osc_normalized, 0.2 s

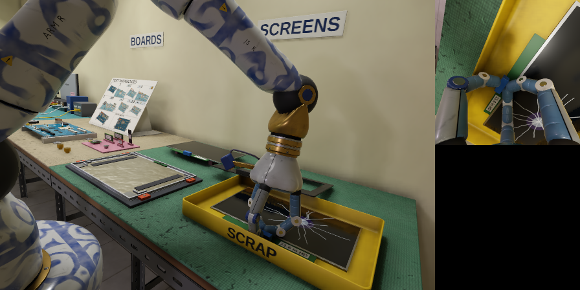R 394 -257 -3, -20 0 -98, 98 0 -20, 6, tips 0 -21 134, 5 3 132, -6 3 132. Base. Camera 30 -413 247, 78 59 -23, 62 -78 8

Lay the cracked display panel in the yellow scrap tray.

[-0.007, -0.006, 0.007, 0.000, 0.000, 0.000, 1.00, 0.000, -0.075, 0.060, 0.148, 0.080, 0.113, -0.136, 0.075, 0.102, 0.000, 0.000, 0.000]
